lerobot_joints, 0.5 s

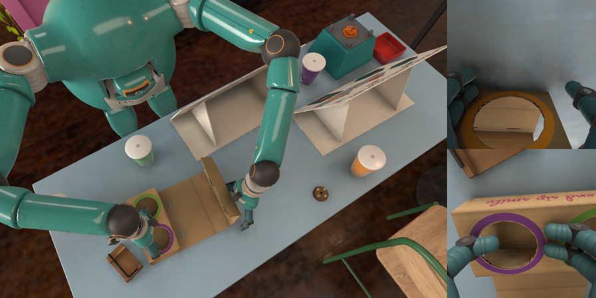R joints 103 56 -78 90 92 -79 -120, 553 -145 812, -1 6 -100, -100 6 1, 45, tips 0 -32 130, 12 30 130, -12 30 131. L joints 119 50 -113 76 -48 49 28, 593 101 783, -2 -34 -94, 100 -5 0, 102, tips 0 60 146, 12 -59 147, -12 -59 147. Torso joints 395. Base. Camera 786 -31 1706, -38 20 -90, 48 88 -1
{"right_j1.pos": 103.1, "right_j2.pos": 56.1, "right_j3.pos": -78.4, "right_j4.pos": 89.8, "right_j5.pos": 92.1, "right_j6.pos": -79.0, "right_j7.pos": -120.3, "right_grip.pos": 36, "right_thumb_x.pos": 0.0, "right_thumb_y.pos": -31.8, "right_thumb_z.pos": 129.6, "right_index_x.pos": 11.5, "right_index_y.pos": 30.3, "right_index_z.pos": 129.8, "right_middle_x.pos": -11.5, "right_middle_y.pos": 30.4, "right_middle_z.pos": 130.9, "left_j1.pos": 118.8, "left_j2.pos": 49.7, "left_j3.pos": -113.1, "left_j4.pos": 75.6, "left_j5.pos": -48.2, "left_j6.pos": 48.7, "left_j7.pos": 27.8, "left_grip.pos": 81, "left_thumb_x.pos": 0.0, "left_thumb_y.pos": 60.3, "left_thumb_z.pos": 145.5, "left_index_x.pos": 11.5, "left_index_y.pos": -58.8, "left_index_z.pos": 146.7, "left_middle_x.pos": -11.5, "left_middle_y.pos": -59.5, "left_middle_z.pos": 147.0, "t1.pos": 394.6, "forward.pos": 0.0, "left.pos": 0.0, "turn_left.pos": 0.0}

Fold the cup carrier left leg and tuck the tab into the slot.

{"right_j1.pos": 102.3, "right_j2.pos": 56.2, "right_j3.pos": -78.7, "right_j4.pos": 90.0, "right_j5.pos": 91.2, "right_j6.pos": -77.7, "right_j7.pos": -120.2, "right_grip.pos": 38, "right_thumb_x.pos": 0.0, "right_thumb_y.pos": -31.7, "right_thumb_z.pos": 129.6, "right_index_x.pos": 11.5, "right_index_y.pos": 33.3, "right_index_z.pos": 135.8, "right_middle_x.pos": -11.5, "right_middle_y.pos": 31.2, "right_middle_z.pos": 131.6, "left_j1.pos": 121.9, "left_j2.pos": 51.6, "left_j3.pos": -113.8, "left_j4.pos": 78.4, "left_j5.pos": -42.8, "left_j6.pos": 47.8, "left_j7.pos": 44.3, "left_grip.pos": 81, "left_thumb_x.pos": 0.0, "left_thumb_y.pos": 60.8, "left_thumb_z.pos": 145.7, "left_index_x.pos": 11.5, "left_index_y.pos": -59.1, "left_index_z.pos": 146.6, "left_middle_x.pos": -11.5, "left_middle_y.pos": -58.8, "left_middle_z.pos": 146.5, "t1.pos": 394.1, "forward.pos": -0.1, "left.pos": 0.0, "turn_left.pos": 0.0}
